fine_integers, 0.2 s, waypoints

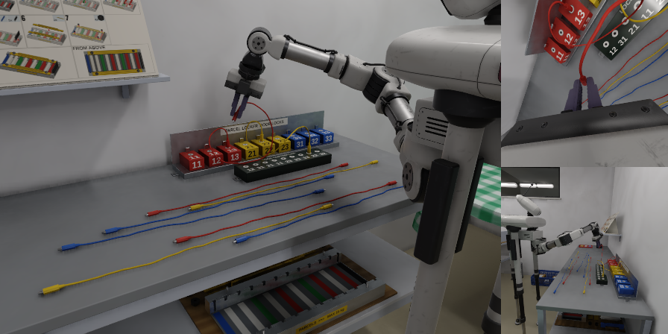R 820 140 230, 29 17 -94, -60 -73 -32, 11. Base. Camera -209 723 511, 79 -49 -36, -52 -85 0
81970,13977,23009,-26780,9913,-3118,1112,0,0,0

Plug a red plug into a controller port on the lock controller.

82435,8822,22691,-27649,8390,-4707,0,-4,0,0
